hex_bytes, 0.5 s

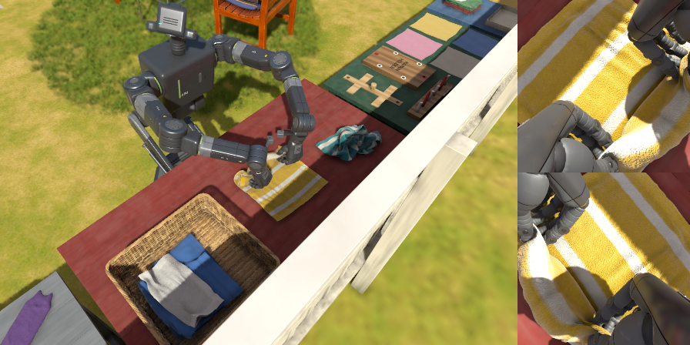R 2 1132 865, -48 75 46, 74 63 -24, 5, tips 16 30 125, 22 49 125, 5 51 125, -13 47 121, -28 49 110. L 112 1133 970, -48 75 46, -27 -63 73, 4, tips 15 -34 125, 23 -54 126, 5 -52 126, -13 -47 122, -27 -49 110. Base. Camera 1951, 1 79 61, 100 -2 0

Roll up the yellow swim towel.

7F881980785180A814FFF8008008008008008008008008008008008008008008007F47E48097C882780EFF2800800800800800800800800800800800800800800800800800800
